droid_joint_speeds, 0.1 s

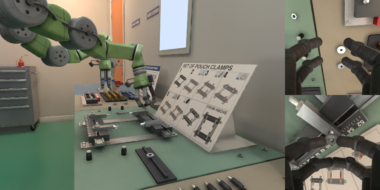R joints -36 25 37 26 16 -106 25, 567 66 70, 19 -23 -95, 71 71 -3, 13, tips 18 -16 131, 18 13 132, -18 5 130, -18 -7 130. L joints 32 -10 54 69 118 150 -9, 428 413 128, 0 -1 -100, 9 100 -1, 33, tips 18 25 147, 18 -24 147, -18 -24 146, -18 25 147. Torso joints 766. Base. Camera 261 -711 273, 33 93 -18, 94 -33 1

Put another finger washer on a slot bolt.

[0.00, 0.01, -0.06, -0.01, -0.03, 0.07, -0.02, 1.00, 0.000, 0.000, 0.000, 0.000, 0.000, 0.000, 0.000, 0.000, 0.000, 0.000, 0.000, 0.000, 0.00, 0.00, 0.00, 0.00, 0.00, 0.00, 0.00, 0.73, 0.000, 0.000, 0.000, 0.000, 0.000, 0.000, 0.000, 0.000, 0.000, 0.000, 0.000, 0.000, -0.001, 0.000, 0.000, 0.00]
